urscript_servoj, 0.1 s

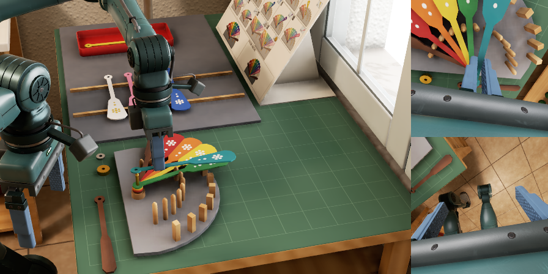R joints 107 45 -88 115 -73 98 -109, 385 -158 196, 0 0 -100, 0 -100 0, 110. L joints 98 37 -101 98 97 -74 82, 488 122 83, 7 -15 -99, 37 -91 17, 9. Torso joints 246. Base. Camera 715 -800 808, -12 81 -58, 99 15 0
servoj([1.8751, 0.7821, -1.5307, 2.0038, -1.2656, 1.7068, -1.8940]) # right
rq_move(0) # right
servoj([1.7184, 0.6498, -1.7628, 1.7098, 1.6938, -1.2879, 1.4268]) # left
rq_move(235) # left
set_torso([0.246])
set_base([0.000, 0.000, 0.0000])

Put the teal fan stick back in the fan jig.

servoj([1.7110, 0.6504, -1.7658, 1.7077, 1.6874, -1.2818, 1.4235]) # left
rq_move(255) # left
